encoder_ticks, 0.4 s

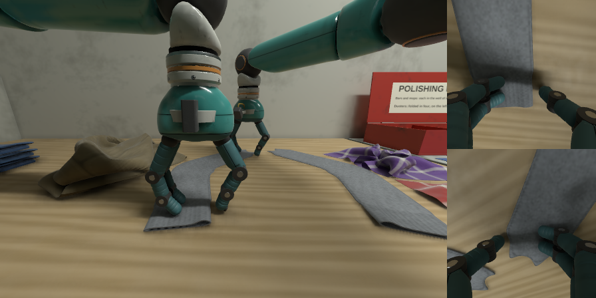R joints 111 30 -76 48 88 -86 -23, 661 -71 838, 5 -2 -100, 42 91 0, 44, tips 0 -31 145, 12 30 146, -12 30 146. L joints 110 46 -79 120 -91 85 7, 387 34 841, 1 1 -100, 0 -100 -1, 44, tips 0 32 145, 12 -30 146, -12 -30 146. Torso joints 393. Base. Head 0 15. Camera 190 0 967, 97 0 -26, 0 -100 0
3313,2391,1183,2594,3044,1068,1784,44,0,-31,145,12,30,146,-12,30,146,3300,2577,1154,3411,1010,3017,2132,44,0,32,145,12,-30,146,-12,-30,146,393,0,0,2048,2049,2219

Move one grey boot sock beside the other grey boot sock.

3311,2387,1182,2587,3042,1069,1781,45,0,-32,145,12,31,147,-12,30,146,3294,2574,1150,3409,1001,3013,2132,45,0,32,146,12,-30,146,-12,-30,146,392,0,0,2048,2049,2219
